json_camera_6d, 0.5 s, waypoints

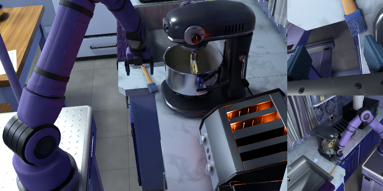R -15 -106 1412, 7 77 64, 100 -3 -7, 89. Camera 920, -7 -77 -64
{"arm": {"position": [-0.015, -0.106, 1.412], "rotation": [0.037, -0.639, 0.768, 0.997, -0.031, -0.073], "gripper": 0.089}}

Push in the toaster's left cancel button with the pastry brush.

{"arm": {"position": [0.004, -0.110, 1.483], "rotation": [-0.159, -0.624, 0.765, 0.985, -0.152, 0.080], "gripper": 0.057}}
